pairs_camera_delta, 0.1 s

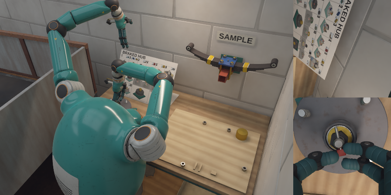R -162 21 1415, -6 78 62, 32 -57 75, 4, tips 0 -13 130, 12 10 132, -12 6 129. L -106 -366 1428, 28 43 86, 17 -90 39, 126, tips 0 86 138, 12 -85 140, -12 -86 139. Base. Camera 1010, -4 -79 -61

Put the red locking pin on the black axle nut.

R: position x=+0 y=+0 z=+0 grip=-4 thumb thumb_x=+0 thumb_y=+3 thumb_z=-1 index index_x=+0 index_y=-4 index_z=-2 middle middle_x=+0 middle_y=+0 middle_z=+0 | L: position x=+0 y=+0 z=+0 thumb thumb_x=+0 thumb_y=+0 thumb_z=+0 index index_x=+0 index_y=+1 index_z=+1 middle middle_x=+0 middle_y=+0 middle_z=+0
